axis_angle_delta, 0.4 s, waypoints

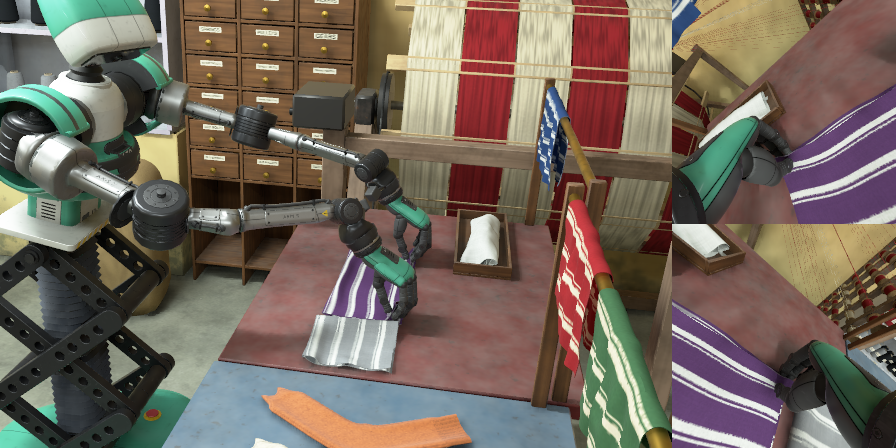R 725 -127 821, -3 0 -100, 100 -1 -3, 2, tips 15 40 123, 21 56 125, 4 57 125, -13 56 122, -28 57 109. L 737 123 822, -4 1 -100, -100 0 4, 0, tips 15 -41 123, 21 -56 125, 4 -57 125, -13 -55 122, -28 -57 109. Base. Camera 817 -1368 1513, -15 91 -39, 98 18 3

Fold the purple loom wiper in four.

right position: 0.4 0.0 0.0; gripper: 1.9; thumb: -0.1 -1.1 0.2; index: 0.0 0.9 0.1; middle: 0.0 0.7 0.1; ring: 0.0 0.9 0.0; little: 0.0 1.0 0.0
left position: 0.4 0.0 0.0; rotation: 0.08 -0.94 0.32 0.1; gripper: 1.9; thumb: 0.0 1.3 0.1; index: 0.0 -0.9 0.0; middle: 0.0 -0.9 0.0; ring: 0.0 -1.1 0.0; little: 0.0 -1.1 0.0
base: 0.0 0.0 0.0
